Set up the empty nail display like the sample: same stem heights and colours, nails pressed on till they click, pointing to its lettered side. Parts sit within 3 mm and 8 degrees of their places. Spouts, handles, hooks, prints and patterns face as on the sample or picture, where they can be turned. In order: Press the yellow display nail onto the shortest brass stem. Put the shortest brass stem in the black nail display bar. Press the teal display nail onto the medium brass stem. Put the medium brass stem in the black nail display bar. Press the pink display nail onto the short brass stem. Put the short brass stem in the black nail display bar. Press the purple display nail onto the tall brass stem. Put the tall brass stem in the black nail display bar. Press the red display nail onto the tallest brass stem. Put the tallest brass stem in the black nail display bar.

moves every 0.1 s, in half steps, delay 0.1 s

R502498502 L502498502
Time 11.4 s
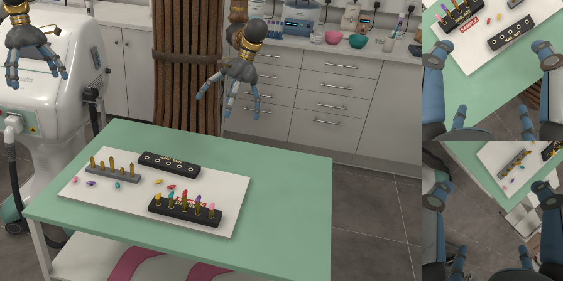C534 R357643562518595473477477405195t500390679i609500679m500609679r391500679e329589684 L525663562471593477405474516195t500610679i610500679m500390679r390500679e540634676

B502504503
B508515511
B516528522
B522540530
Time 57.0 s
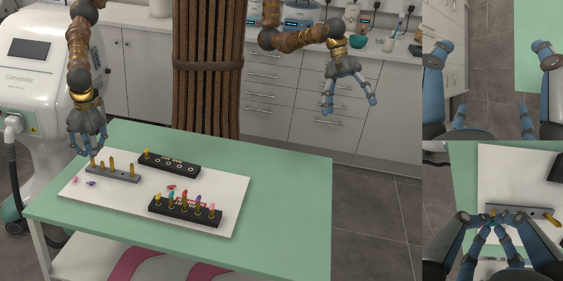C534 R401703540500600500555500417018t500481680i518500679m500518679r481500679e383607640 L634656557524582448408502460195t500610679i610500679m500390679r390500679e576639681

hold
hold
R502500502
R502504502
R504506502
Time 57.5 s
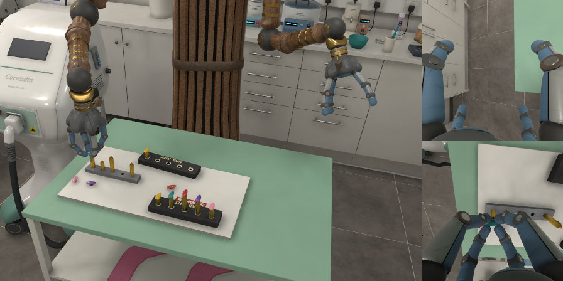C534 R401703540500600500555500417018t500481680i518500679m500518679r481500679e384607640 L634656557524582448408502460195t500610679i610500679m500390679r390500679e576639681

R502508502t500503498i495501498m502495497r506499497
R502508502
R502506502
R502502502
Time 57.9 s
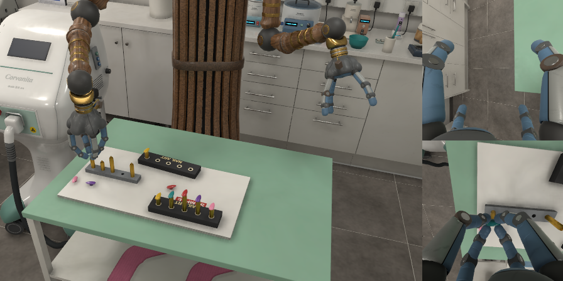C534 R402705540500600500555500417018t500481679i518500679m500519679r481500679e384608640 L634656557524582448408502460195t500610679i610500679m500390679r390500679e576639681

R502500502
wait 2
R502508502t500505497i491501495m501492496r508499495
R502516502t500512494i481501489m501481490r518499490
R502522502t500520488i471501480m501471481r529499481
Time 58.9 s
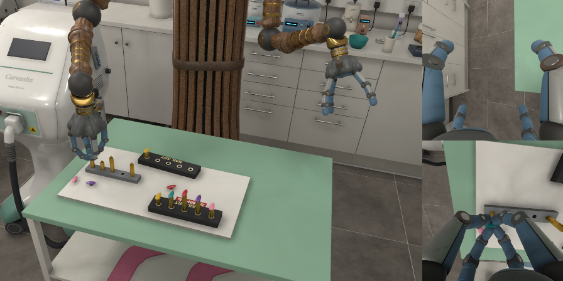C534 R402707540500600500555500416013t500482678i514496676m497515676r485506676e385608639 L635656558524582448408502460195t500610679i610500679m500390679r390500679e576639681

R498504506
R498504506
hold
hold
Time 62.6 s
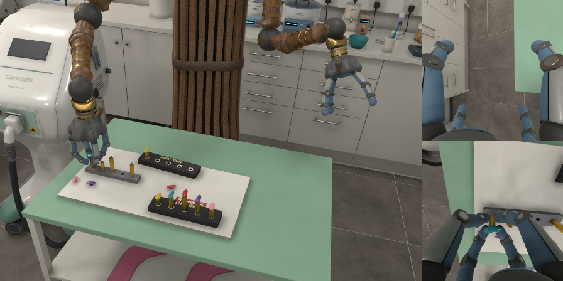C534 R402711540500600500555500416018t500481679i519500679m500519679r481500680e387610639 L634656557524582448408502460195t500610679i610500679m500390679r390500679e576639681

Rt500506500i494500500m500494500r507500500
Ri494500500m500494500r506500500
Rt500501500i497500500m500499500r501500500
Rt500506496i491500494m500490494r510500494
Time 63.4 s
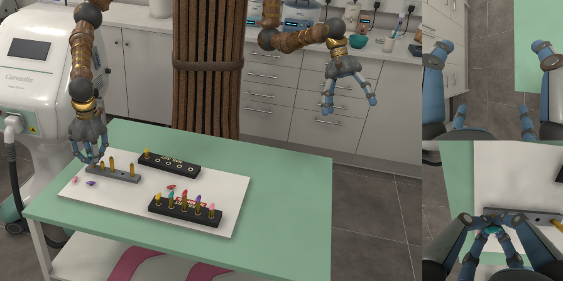C534 R402711540500600500555500416009t500486679i515500678m500514679r486500679e387610639 L634656557524582448408502460195t500610679i610500679m500390679r390500679e576639681

R500486504
R502470504500498500500
R506452504
R518444504500490500500
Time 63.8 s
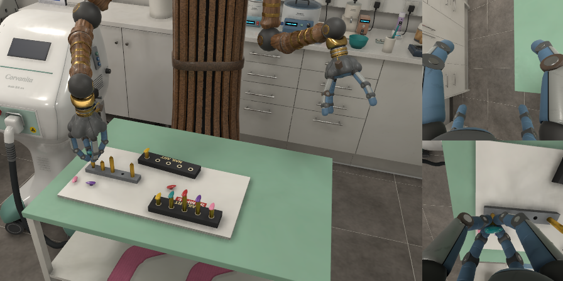C534 R402705540500600500556500417009t500486679i515500678m500514679r486500679e385609640 L634656557524582448408502460195t500610679i610500679m500390679r390500679e576639681

R534444508500478500500t500511494i484500491m500484490r517500490e482482496
R546452510500470500500t500512493i482500490m500482489r519500489
R550462511500466500500t500514492i480500488m500480487r521500487
R554474513502464500500t500515491i479500487m500479486r522500486
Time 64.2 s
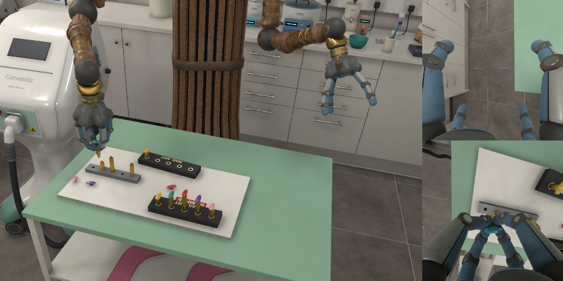C534 R411695542500600499572500430009t500486678i515500678m500514679r486500679e382606641 L634656557524582448408502460195t500610679i610500679m500390679r390500679e576639681

R554478513502464500500m500479487
R554484513500464498500
R554486513500464498500
R554488513500464500500
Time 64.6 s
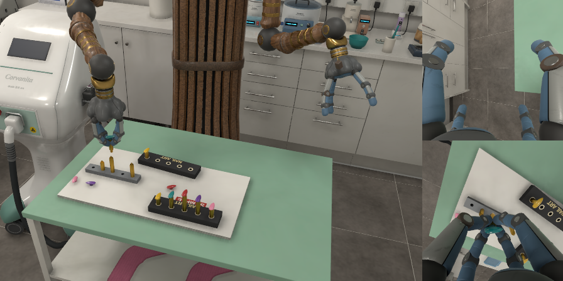C534 R422692544500600500588500453009t500486678i515500678m500514678r486500679e381604639 L634656557524582448408502460195t500610679i610500679m500390679r390500679e576639681

R552492513500464500500
R554494513500464500500e500488474
R552494513500466500500e500486472
R554498513502464500500
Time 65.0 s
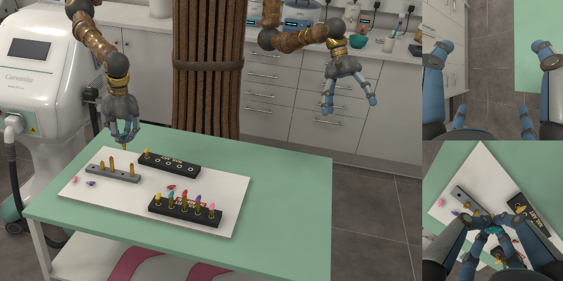C534 R434691546500600500598500478009t500486678i515500678m500514678r486500679e381602635 L634656557524582448408502460195t500610679i610500679m500390679r390500679e576639681

R552500513500464498500
R552502513500464498500
R552504513500466500500
R554510513500466500500
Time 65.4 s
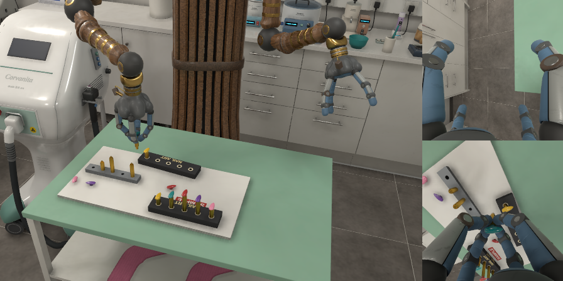C534 R445692549500600500600500505009t500486678i515500678m500514678r486500679e382600629 L634656557524582448408502460195t500610679i610500679m500390679r390500679e576639681

R554514513500464498500
R552520513500464500500
R550528513500466500500
R542536510500472500500
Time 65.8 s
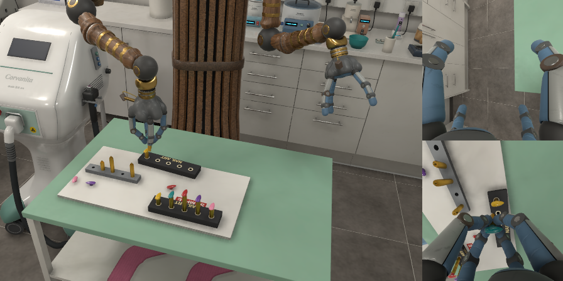C534 R456697551500600500595500532009t500486678i515500678m500514678r486500679e386600624 L634656557524582448408502460195t500610679i610500679m500390679r390500679e576639681

R530542508500480498500
R516532504498490498500
R508514502498496500500
hold
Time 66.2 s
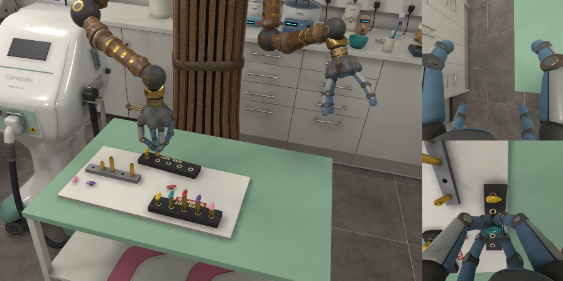C534 R461704552500600500591500541009t500486678i515500678m500514678r486500679e390602622 L635656557524582448408502460195t500610679i610500679m500390679r390500679e576639681

hold
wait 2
R500498502500502500500
R500502502500510500500
R500508504500516500500
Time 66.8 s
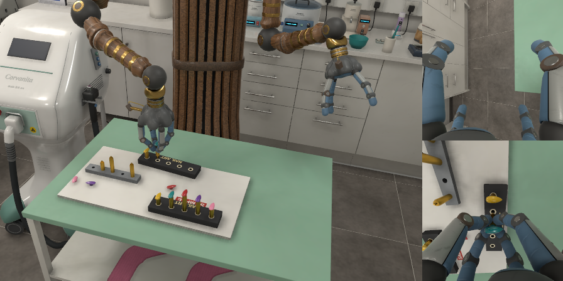C534 R461704552500600500592500540009t500486678i515500678m500514678r486500679e390603622 L635656557524582448408502460195t500610679i610500679m500390679r390500679e576639681

R500510504500516500500
R500508502
R502508502
R502510502
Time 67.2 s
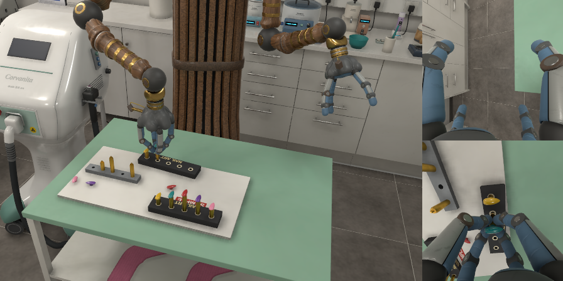C534 R461706552500600500595500532009t500486678i515500678m500514678r486500679e392604624 L634656557524582448408502460195t500610679i610500679m500390679r390500679e576639681

R500510502
R500508500
R500508502
R500510502
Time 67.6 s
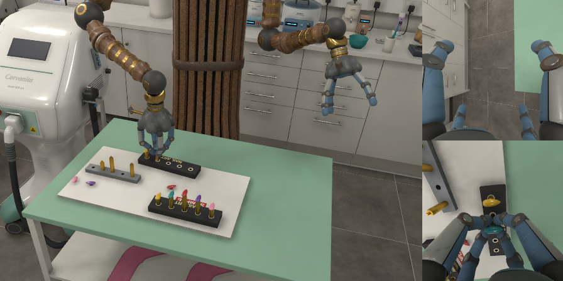C534 R461709552500600500595500532009t500486678i515500678m500514678r486500679e393605624 L635656557524582448408502460195t500610679i610500679m500390679r390500679e576639681

R500508502m499480487r522499485
hold
hold
Rt500508496i488500494m500488494r513499493
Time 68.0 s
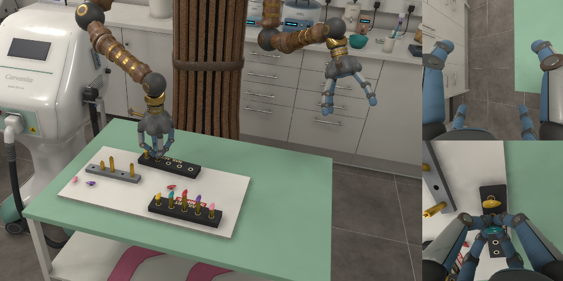C534 R461710552500600500595500532009t500486678i515500678m500514678r486500678e393606624 L635656557524582448408502460195t500610679i610500679m500390679r390500679e576639681

Rt500501500i499500500m500499500r501500500
Rt500499500i501500500m500501500r499500500
Rt500499499i501500499m500501499r499500499
Rt500498499i502500499m500502499r499500499
Rt500498500i502500500m500502500r498500500
Rt500491500i509500500m500508500r491500500
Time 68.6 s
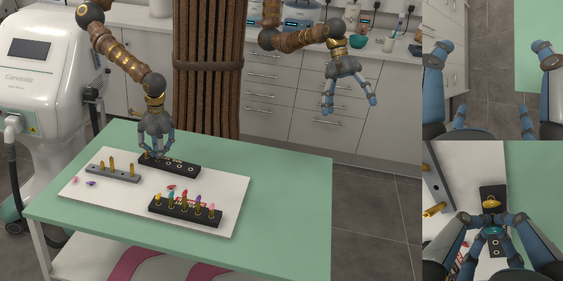C534 R461710552500600500595500532014t500483678i517500678m500517678r484500678e393606624 L635656557524582448408502460195t500610679i610500679m500390679r390500679e576639681

Rm500508500r491500500
Ri506500500
hold
hold
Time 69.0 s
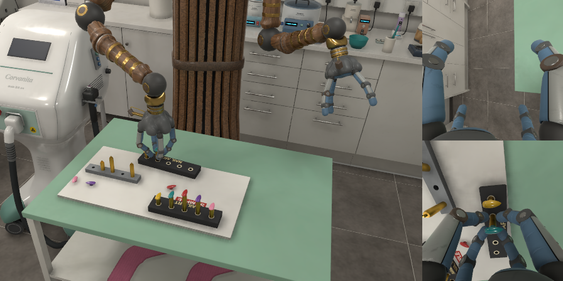C534 R461710552500600500595500532030t500475678i525500678m500525678r475500678e393606624 L635656557524582448408502460195t500610679i610500679m500390679r390500679e576639681

R502496502
R502482502
R500456502
R496444500
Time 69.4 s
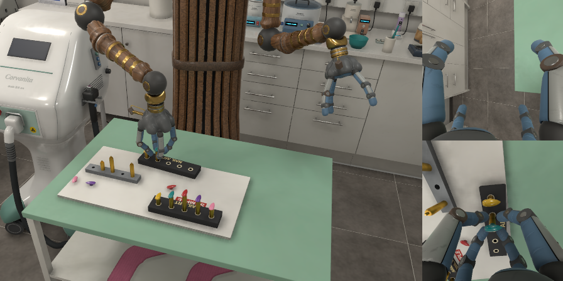C534 R461706552500600500595500532031t500475678i525500678m500525678r475500679e391604624 L635656557524582448408502460195t500610679i610500679m500390679r390500679e576639681

R488450496
R470464490500496500500
R440472479500490500500e468466492
R414478469500486500500
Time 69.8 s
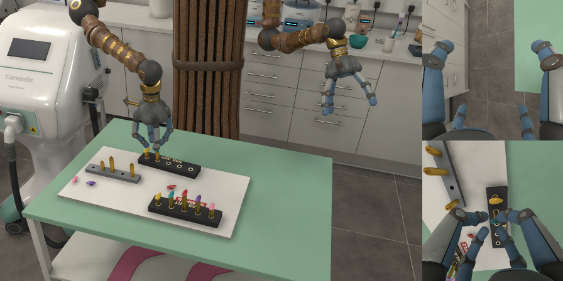C534 R453697549500600500594500535031t500475678i525500678m500525678r475500679e385599624 L635656557524582448408502460195t500610679i610500679m500390679r390500679e576639681

R402482465502486500500
R400484465500486500500
R400486465500486500500
R400488463500486500500
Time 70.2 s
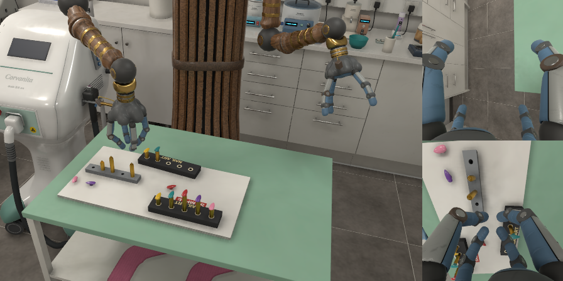C534 R432694541500600500589500545031t500475678i525500678m500525678r475500679e377591624 L634656557524582448408502460195t500610679i610500679m500390679r390500679e576639681

R398490463500486500500
R398494463500484500500
R400496463498484500500e488472484
R402500463498486502500
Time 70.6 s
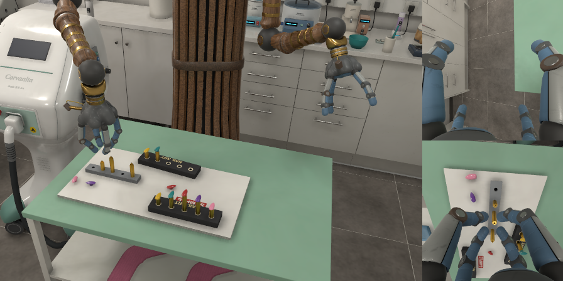C534 R409693532501600501583499556031t500475678i525500678m500525678r475500679e373585623 L634656557524582448408502460195t500610679i610500679m500390679r390500679e576639681

R402508463498486502500
R416518469498488502500
R440526479498492502500
R468526490500494502500
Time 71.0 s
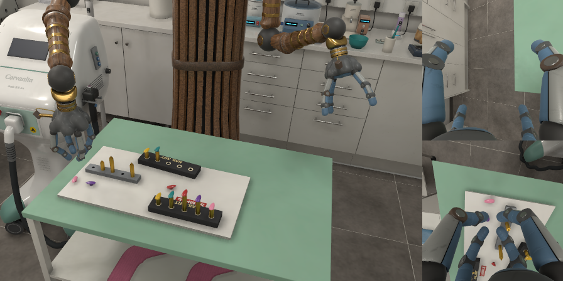C534 R390697525501600500578499563031t500475678i525500678m500525678r475500679e375584619 L634656557524582448408502460195t500610679i610500679m500390679r390500679e576639681

R488514500
R498500502498500502500
hold
hold
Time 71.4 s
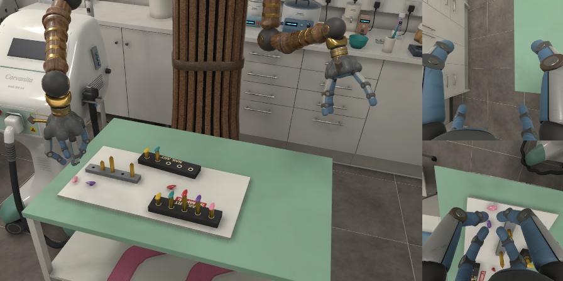C534 R389699524500600500577500564031t500475678i525500678m500525678r475500679e376584619 L634656557524582448408502460195t500610679i610500679m500390679r390500679e576639681

hold
R502534502500504500500t500499500i501500500m500501500r499500500
R502570502500506500500e544530476
R504584504500508500500e552534473
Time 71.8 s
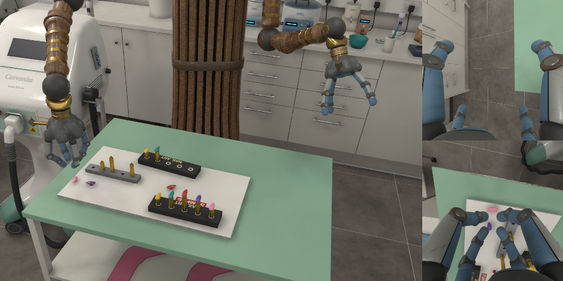C534 R389707524501600501578499562032t500474678i526500678m500526678r474500679e380588616 L634656557524582448408502460195t500610679i610500679m500390679r390500679e576639681

R502576502
R502554504498504502500
R502530504
R502516504
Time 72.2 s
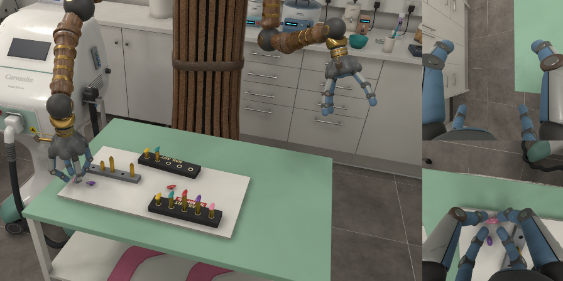C534 R389720524500600500581500559033t500474678i526500678m500526678r474500679e389593613 L634656557524582448408502460195t500610679i610500679m500390679r390500679e576639681

R502508502
hold
R502500502500500500500t500500501
Rm500499500r501500500
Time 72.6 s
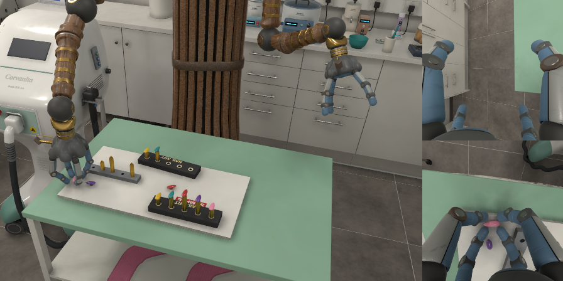C534 R388721524500600500581500559033t500474678i526500678m500526678r474500678e390594612 L634656557524582448408502460195t500610679i610500679m500390679r390500679e576639681

Ri499500500
R504500504t500501499i497500499m500497499r503500499
Rt500502499i496500499m500496499r504500499
R504498504i496500499m500496499r504500499
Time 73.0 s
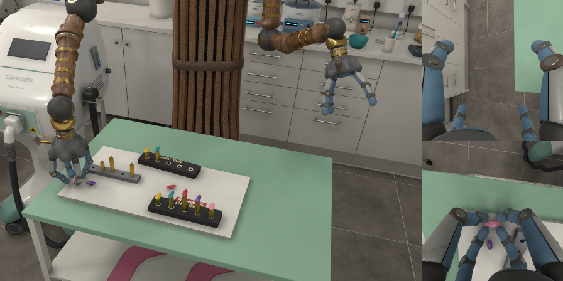C534 R388721524500600500581500559029t500475678i524500678m500524678r476500678e390594613 L634656557524582448408502460195t500610679i610500679m500390679r390500679e576639681

R504492504
R502488504
Rt500501500
Rt500498502i503500502m500503502r497500502
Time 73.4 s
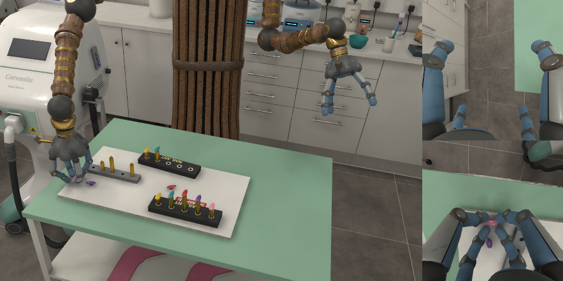C534 R389720524500600500581500559025t500477678i521500677m500521677r479500677e389594613 L634656557524582448408502460195t500610679i610500679m500390679r390500679e576639681

Rt500502502i498500502m500498502r502500502
Rt500503501
Rt500506500i495500500m500495500r505500500
Rt500506499i494500499m500494499r506500499
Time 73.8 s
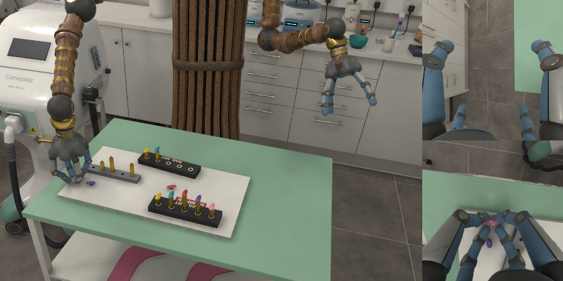C534 R388720524500600500581500559020t500480679i520500679m500520679r480500679e389594613 L634656557524582448408502460195t500610679i610500679m500390679r390500679e576639681

Rt500506500i494500500m500494500r506500500
Rt500502499i499500499m500499499r501500499
R502500504t500503498i495500497m500495497r505500497
R502506504
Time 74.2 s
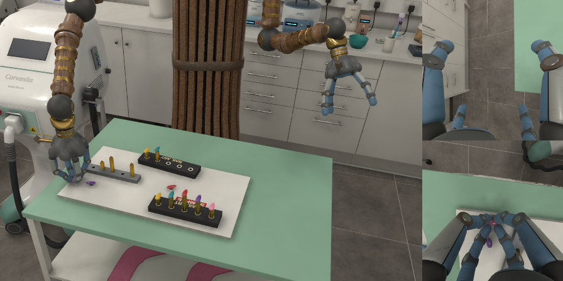C534 R388720525500600500581500559015t500483679i518500679m500518679r482500679e389594613 L634656557524582448408502460195t500610679i610500679m500390679r390500679e576639681

R502506504
Rr504499498
Ri496501498m501496498
hold
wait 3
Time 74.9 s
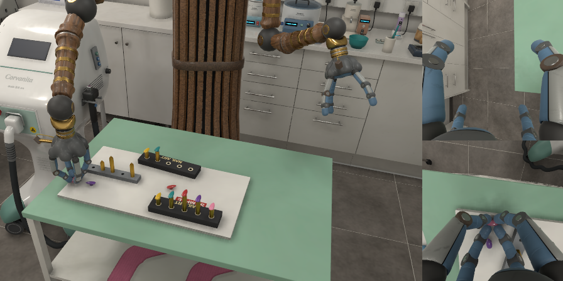C534 R388720525500600500581500559015t500483679i517500679m499517679r483501679e389594613 L634656557524582448408502460195t500610679i610500679m500390679r390500679e576639681

R504498504
R504492504
R506482504500508500500
R508470506500518500500
R514466510500528500500i497500499m500497499r503500499
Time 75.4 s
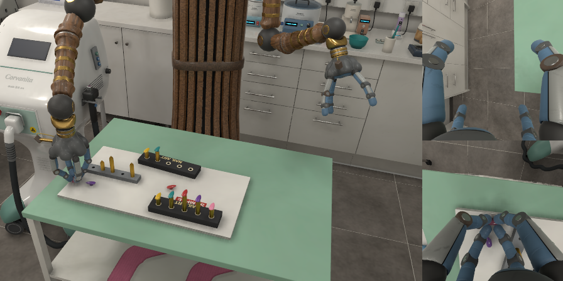C534 R389718525500600500583500556010t500485678i515500677m500515678r485500677e386593615 L634656557524582448408502460195t500610679i610500679m500390679r390500679e576639681

R518470512500534500500
R518478512500534500500t500501501i500500502m500500502r500500502
R512488506500520500500t500503501i499500502m500498502r501500502
Ri497500501m500497501r503500501
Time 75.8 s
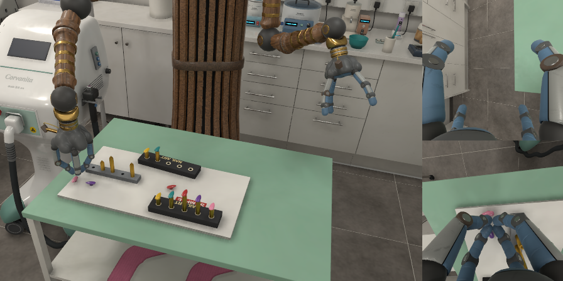C534 R392713527500600500594500535009t500486678i514500678m500514678r486500678e383593619 L634656557524582448408502460195t500610679i610500679m500390679r390500679e576639681

Rt500504500i495500500m500495500r505500500
R502498502500500500500t500505500i494500499m500494499r506500499
R502494502t500498500i502500499m500502499r498500499
R498482502500494500500t500492499i508500498m500508498r492500498
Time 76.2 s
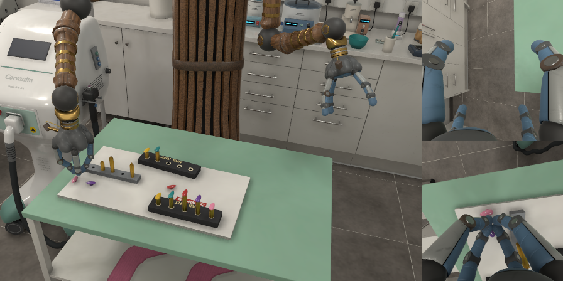C534 R392713526500600500594500534004t500488680i512500680m500512680r488500680e383593619 L634656557524582448408502460195t500610679i610500679m500390679r390500679e576639681

R492468498500488500500t500487499i513500499m500513499r487500499
R488452496500482500500
R486444494500478500500
R488450496500480500500m500503500
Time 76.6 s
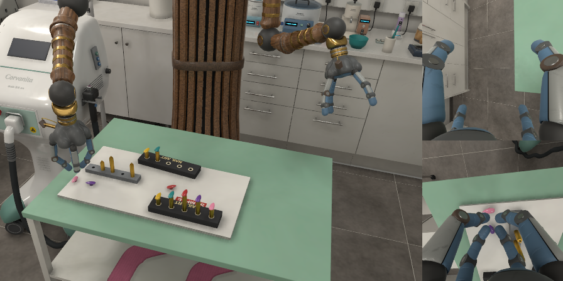C534 R390705526500600500590500544028t500476679i524500679m500523679r477500679e378589620 L634656557524582448408502460195t500610679i610500679m500390679r390500679e576639681

R492464498500486498500
R496480500
hold
hold
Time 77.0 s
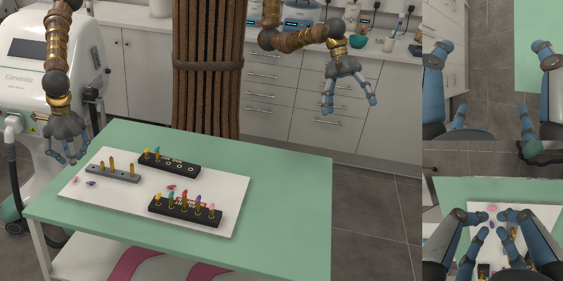C534 R388699525500600500586500551030t500475679i525500679m500525679r475500679e376586620 L634656557524582448408502460195t500610679i610500679m500390679r390500679e576639681

hold
R502534502t500499500i501500500m500501500r499500500
R504568502500500502500e542524472
R506582502e552530469
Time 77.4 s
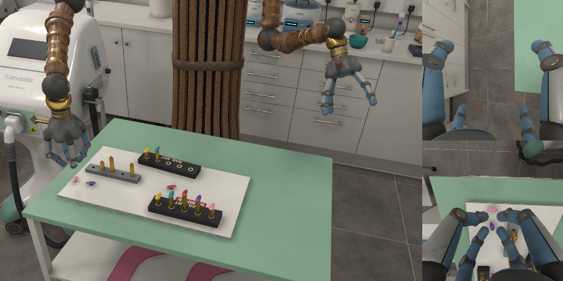C534 R389707525500600500586499551032t500474679i526500679m500526679r474500679e381589618 L634656557524582448408502460195t500610679i610500679m500390679r390500679e576639681

R504576500e554530471
R502556502
R502530504
R500514504
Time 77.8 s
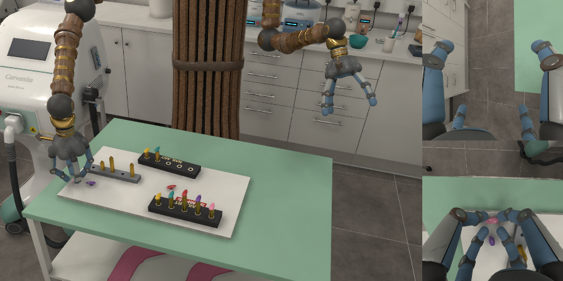C534 R389720524500600500586500551032t500474679i526500679m500526679r474500679e389594613 L634656557524582448408502460195t500610679i610500679m500390679r390500679e576639681

R502508504
R502502502
hold
hold
Rt500505500i495500500m500495500r505500500
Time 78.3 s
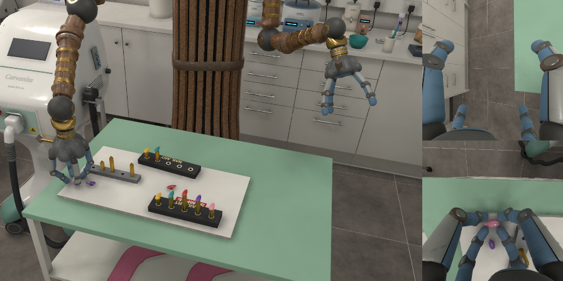C534 R389721524500600500586500551032t500474679i526500679m500526679r474500679e390595613 L634656557524582448408502460195t500610679i610500679m500390679r390500679e576639681

hold
Rt500505500i494500500m500495500r506500500
R504502502t500505500i493499499m500495500r506500500
Rt500505500i492499499m500495500r506500500
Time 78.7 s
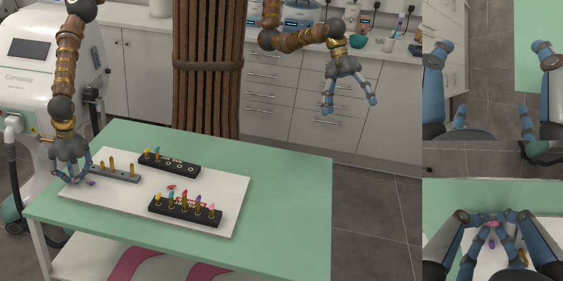C534 R388721525499600501586500551021t500480679i524501680m500521679r480500679e390595613 L634656557524582448408502460195t500610679i610500679m500390679r390500679e576639681

Rt500505500i492499499m500494500r506500500
Rt500501499i497499499m500498499r502500499
Rt500504497i493499496m500494496r506499496
hold
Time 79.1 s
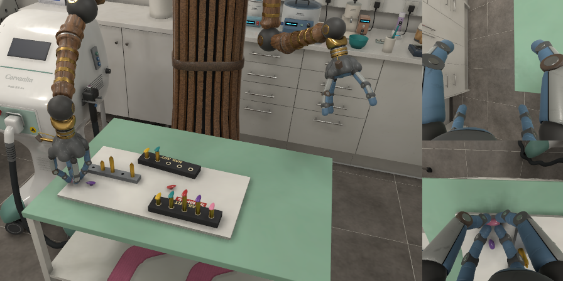C534 R388721525499600501586500551017t500482679i521500680m500519679r482500680e390595613 L634656557524582448408502460195t500610679i610500679m500390679r390500679e576639681

Rm500495497r505499497
Ri494500497m500496498
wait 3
R506498502
hold
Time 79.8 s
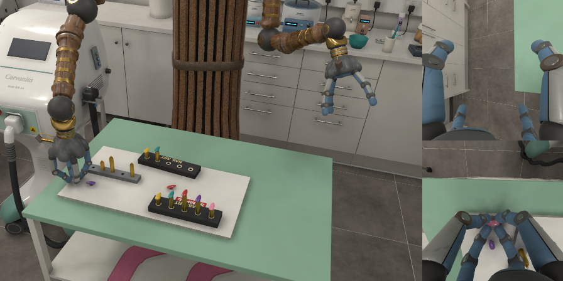C534 R389721524500600500586500551017t500482679i521500679m500518679r483501679e390595613 L634656557524582448408502460195t500610679i610500679m500390679r390500679e576639681

R504496502
R502490502
R502484502
R506474506500510500500
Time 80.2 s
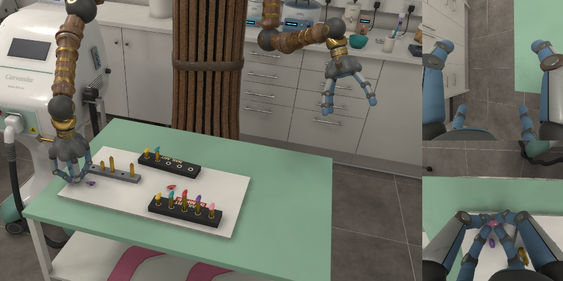C534 R389720524500600500586500551017t500482679i521500679m500518679r482500679e389594614 L634656557524582448408502460195t500610679i610500679m500390679r390500679e576639681

R512468510500520500500
R514468510500528500500
R518472510500534500500
R520478510500536500500
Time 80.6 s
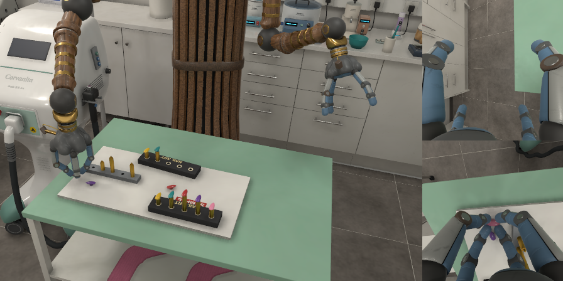C534 R392713526500600500594501533017t500482679i521500679m500518679r482500679e384594618 L634656557524582448408502460195t500610679i610500679m500390679r390500679e576639681

R518480512500536500500e492498508
R518482512500536498500
R518482512500536498500
R520484512500534500500
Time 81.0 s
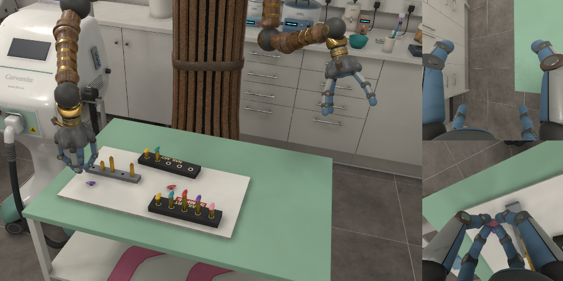C534 R395710528500600500600500505017t500482679i521500679m500518679r482500679e382594622 L634656557524582448408502460195t500610679i610500679m500390679r390500679e576639681

R520484510500534500500i494501497r505498497
R520486512500536500500
R520486512500536500500
R518486512500534500500e500504504
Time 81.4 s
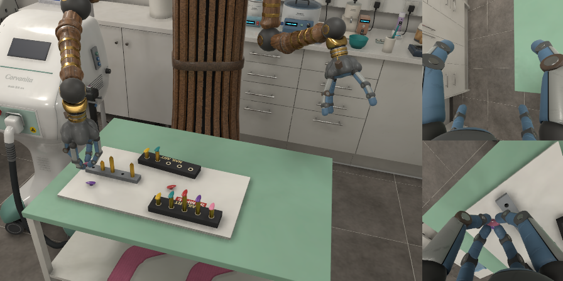C534 R399707530500600500598500478017t500482679i520500679m500518679r482500679e381597626 L634656557524582448408502460195t500610679i610500679m500390679r390500679e576639681

R518488510500534500500
R518488510500534500500
R520488512500536500500
R520490512500536500500
